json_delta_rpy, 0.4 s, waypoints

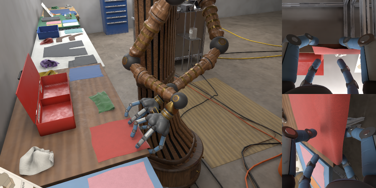R 68 -630 855, -49 -51 -71, 86 -12 -50, 93, tips 0 -56 179, 57 0 179, 0 57 179, -57 0 179. L -57 -498 853, -58 -61 -54, 78 -21 -59, 79, tips 0 50 179, 49 0 179, 0 -49 179, -49 0 179. Base. Camera 443 -1317 1599, -41 76 -51, 89 45 -3

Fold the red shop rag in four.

{"right": {"position": {"x": 3.8, "y": 1.0, "z": 9.7}, "grip": 0.44, "thumb": {"thumb_x": 0.0, "thumb_y": 4.4, "thumb_z": -0.2}, "index": {"index_x": -5.2, "index_y": 0.0, "index_z": -0.2}, "middle": {"middle_x": 0.0, "middle_y": -4.1, "middle_z": -0.2}, "ring": {"ring_x": 5.2, "ring_y": 0.0, "ring_z": -0.2}}, "left": {"position": {"x": 1.4, "y": 1.6, "z": 10.3}, "rotation": {"roll": -0.1, "pitch": 0.0, "yaw": 0.1}, "grip": 0.36, "thumb": {"thumb_x": 0.0, "thumb_y": -4.7, "thumb_z": -1.0}, "index": {"index_x": -4.5, "index_y": 0.0, "index_z": -1.0}, "middle": {"middle_x": 0.0, "middle_y": 5.3, "middle_z": -1.0}, "ring": {"ring_x": 5.3, "ring_y": 0.0, "ring_z": -1.0}}}
